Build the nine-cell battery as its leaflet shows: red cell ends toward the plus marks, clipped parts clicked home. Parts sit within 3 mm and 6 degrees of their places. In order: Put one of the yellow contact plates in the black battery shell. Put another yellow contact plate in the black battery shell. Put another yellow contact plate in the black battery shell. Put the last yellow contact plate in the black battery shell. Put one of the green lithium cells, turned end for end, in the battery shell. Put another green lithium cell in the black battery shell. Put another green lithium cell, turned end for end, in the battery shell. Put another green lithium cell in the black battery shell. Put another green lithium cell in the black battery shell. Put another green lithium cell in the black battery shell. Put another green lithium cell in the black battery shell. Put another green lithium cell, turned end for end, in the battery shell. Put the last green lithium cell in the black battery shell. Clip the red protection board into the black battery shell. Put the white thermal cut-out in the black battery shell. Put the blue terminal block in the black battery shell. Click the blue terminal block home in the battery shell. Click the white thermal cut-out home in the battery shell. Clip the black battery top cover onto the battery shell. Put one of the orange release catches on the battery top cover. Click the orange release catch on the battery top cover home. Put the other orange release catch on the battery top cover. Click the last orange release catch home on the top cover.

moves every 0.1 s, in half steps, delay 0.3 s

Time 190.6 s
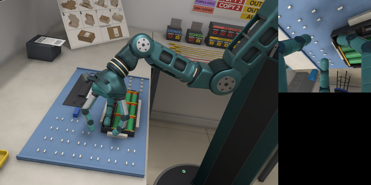C533 R490610370498594466589517542055t500463652i530517652m468518652e571574399

R500498500i505503501
R501494503
R500490504i505503501
R500488507i504502501
R499488513i500500501
R499490521i498499499
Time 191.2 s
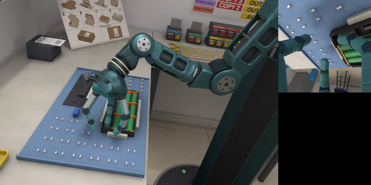C533 R490610370498594466589517542057t500463652i532518652m468518652e571574399

R500496523i497498499
R502502524
R501510522
R501512514
R500514507
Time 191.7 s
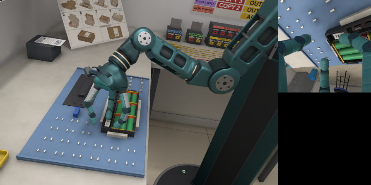C533 R490607375498594466589517542058t500463652i533519653m468518652e571574400

R501512503
R500508500
hold
hold
hold
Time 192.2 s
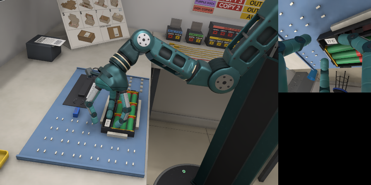C533 R490610378498594466589517542057t500463652i532519652m468518652e571575401

R499500497
R500500496
R501500494
R500500496
R500500496
R500500496
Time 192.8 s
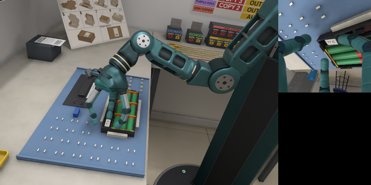C533 R490611378498594466589517542057t500463652i532519652m468518652e571575401

R500500496
R499502497
R499502497
hold
hold
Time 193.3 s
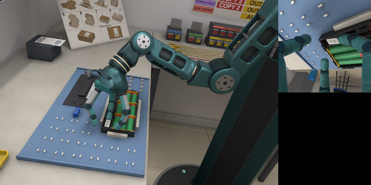C533 R490611376498594466589517542057t500463652i532519652m468518652e571575401

hold
R497478501502496501500
R491460504503492502500
R471468513511484504500
R455488522517476507500
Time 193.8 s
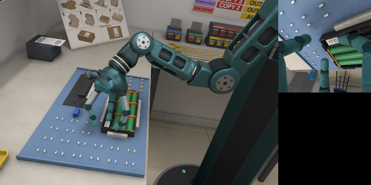C533 R490611376498594466589517542057t500463652i532519652m468518652e571575401

R444500527519470507500
R442504528519468507500
R442504528519468507500
R444506527520468505500
R444506527519468504500
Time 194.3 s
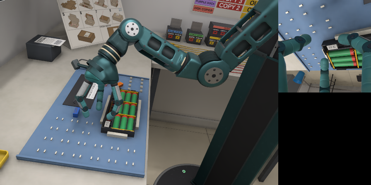C533 R482606381499597477579515559057t500463652i532519652m468518652e560569401

R448506525517470503500
R456504520515476502500
R468502516513482501500
R483500509
hold
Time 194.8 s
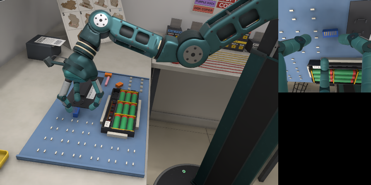C533 R466608389500600494557505582057t500463652i532519652m468518652e542556403

hold
Rt500509500i494496500m506496500
Rt500506502i496497501
Rt500507502i496497502
Rt500508500i495497501
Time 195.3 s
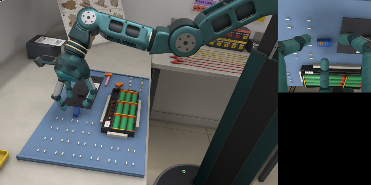C533 R462608392500600500551500586057t500463652i532519652m468518652e537550403

Rt500511499i495497501
Rt500510498i493496499
Ri493496499
Ri493496499
Rt500501500i494497499
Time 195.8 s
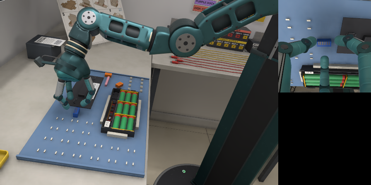C533 R462608392500600500551500586039t500476653i525514654m474515652e537550403

hold
hold
hold
R500510500
R498520499
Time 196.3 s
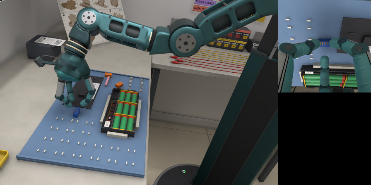C533 R462608392500600500551500586028t500482652i516509653m474515652e537550403

R498526499500498500500
R498528499
R501526498
R501520498
R500512500
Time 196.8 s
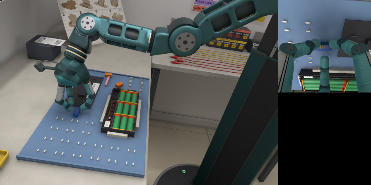C533 R462612391500600500550500587028t500482652i516509653m474515652e536550403

hold
hold
Rt500506501i495497500m505497501
hold
Rt500507500
Rt500506499i495497500m506496500
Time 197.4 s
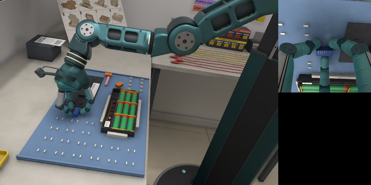C533 R462616391500600500550500587027t500482652i516509653m474515652e536549403

Ri496497500m506496499
Rm506497499
Rt500503499i496498499m508496498
Rt500505499i495497498m508495498
Rt500506498i493496497m509495497
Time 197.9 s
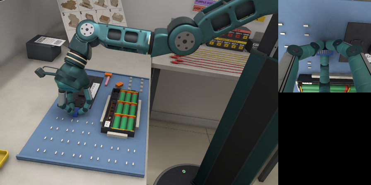C533 R462616391500600500550500587012t500490653i509505653m480511654e536549403

Rt500507498i492495496m510494496
Rt500507496i491495495
R500500500
R500496500
R500480500
R502462504
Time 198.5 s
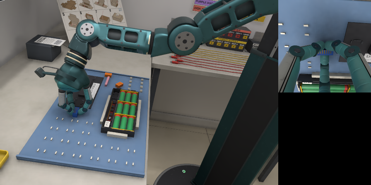C533 R462616391500600500550500587009t500492653i507504653m481511654e536549403

R518458520
R537464540500502500500
R551480558500504500500
R561492569500504500500
R565500571499504497500
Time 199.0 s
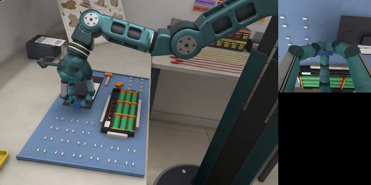C533 R464608394500600500550500586009t500492652i507504653m481511654e538552404

R562502572499504497500
R560502568501504498500
R557502561501504498500
R545506550
R530510536
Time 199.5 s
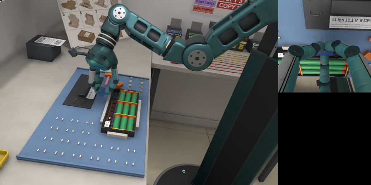C533 R481607413499600500554501584009t500492652i507504653m481511654e552563411

R515508518
hold
hold
R499504497503500495500
R499508497505498491500
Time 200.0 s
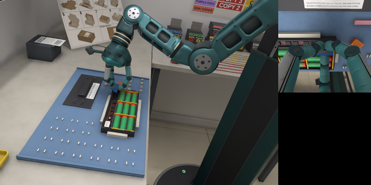C533 R490608422500600500555500584009t500492652i507504653m481511654e560567415

R498510499504496493500
R500512500
hold
hold
hold
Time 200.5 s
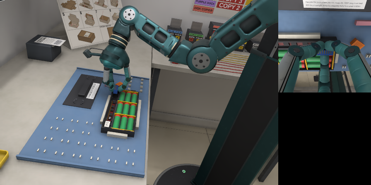C533 R490610422505600502553496584009t500492652i507504653m481511654e558566415

hold
R497500501
hold
hold
hold
Rt500494499i505503500m494503500
